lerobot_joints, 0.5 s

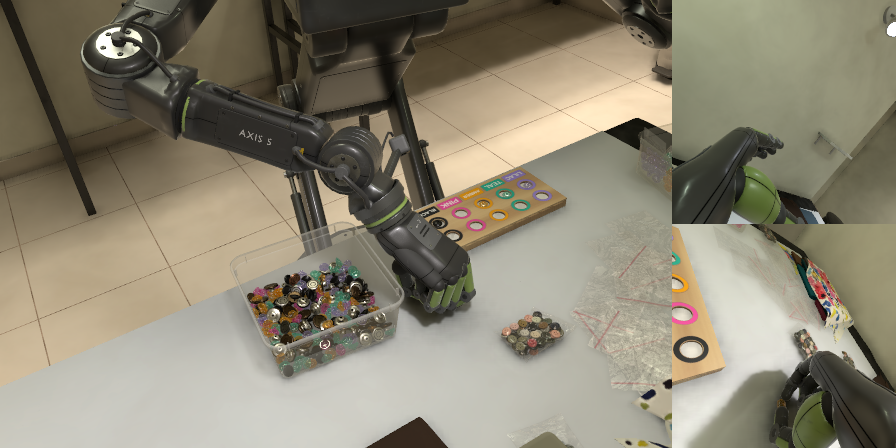R joints 73 37 -96 92 60 -40 17, 530 -94 -1, 6 -7 -100, 67 74 -1, 3, tips 17 32 107, 19 55 108, 6 44 64, -10 42 58, -22 42 52. L joints 38 39 -16 120 46 -44 89, 545 132 389, 38 -92 -12, -91 -35 -22, 96, tips 15 12 123, 21 -106 124, 4 -106 125, -13 -107 122, -28 -104 102. Torso joints 342. Camera 1066 -311 602, -77 15 -62, 26 96 -9
{"right_j1.pos": 72.8, "right_j2.pos": 37.3, "right_j3.pos": -95.9, "right_j4.pos": 92.2, "right_j5.pos": 59.9, "right_j6.pos": -40.1, "right_j7.pos": 16.6, "right_grip.pos": 3, "right_thumb_x.pos": 17.4, "right_thumb_y.pos": 32.2, "right_thumb_z.pos": 106.6, "right_index_x.pos": 18.6, "right_index_y.pos": 55.3, "right_index_z.pos": 108.1, "right_middle_x.pos": 6.3, "right_middle_y.pos": 44.5, "right_middle_z.pos": 64.4, "right_ring_x.pos": -10.4, "right_ring_y.pos": 41.6, "right_ring_z.pos": 57.8, "right_little_x.pos": -21.9, "right_little_y.pos": 41.6, "right_little_z.pos": 52.4, "left_j1.pos": 38.3, "left_j2.pos": 38.6, "left_j3.pos": -15.7, "left_j4.pos": 119.8, "left_j5.pos": 46.3, "left_j6.pos": -44.1, "left_j7.pos": 88.7, "left_grip.pos": 100, "left_thumb_x.pos": 15.0, "left_thumb_y.pos": 12.0, "left_thumb_z.pos": 123.1, "left_index_x.pos": 21.1, "left_index_y.pos": -105.6, "left_index_z.pos": 124.2, "left_middle_x.pos": 4.0, "left_middle_y.pos": -106.2, "left_middle_z.pos": 125.3, "left_ring_x.pos": -12.6, "left_ring_y.pos": -106.9, "left_ring_z.pos": 121.5, "left_little_x.pos": -28.1, "left_little_y.pos": -104.4, "left_little_z.pos": 102.2, "t1.pos": 342.2}

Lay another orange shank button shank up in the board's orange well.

{"right_j1.pos": 75.1, "right_j2.pos": 38.3, "right_j3.pos": -94.8, "right_j4.pos": 94.5, "right_j5.pos": 61.9, "right_j6.pos": -42.6, "right_j7.pos": 16.3, "right_grip.pos": 0, "right_thumb_x.pos": 17.1, "right_thumb_y.pos": 34.0, "right_thumb_z.pos": 104.7, "right_index_x.pos": 19.1, "right_index_y.pos": 51.0, "right_index_z.pos": 105.9, "right_middle_x.pos": 6.3, "right_middle_y.pos": 44.6, "right_middle_z.pos": 64.4, "right_ring_x.pos": -10.6, "right_ring_y.pos": 41.8, "right_ring_z.pos": 57.7, "right_little_x.pos": -21.6, "right_little_y.pos": 41.7, "right_little_z.pos": 52.2, "left_j1.pos": 38.3, "left_j2.pos": 38.6, "left_j3.pos": -15.7, "left_j4.pos": 119.9, "left_j5.pos": 46.3, "left_j6.pos": -44.1, "left_j7.pos": 88.7, "left_grip.pos": 100, "left_thumb_x.pos": 15.0, "left_thumb_y.pos": 11.9, "left_thumb_z.pos": 123.1, "left_index_x.pos": 21.1, "left_index_y.pos": -105.6, "left_index_z.pos": 124.2, "left_middle_x.pos": 4.0, "left_middle_y.pos": -106.2, "left_middle_z.pos": 125.3, "left_ring_x.pos": -12.6, "left_ring_y.pos": -106.9, "left_ring_z.pos": 121.5, "left_little_x.pos": -28.1, "left_little_y.pos": -104.4, "left_little_z.pos": 102.2, "t1.pos": 342.2}
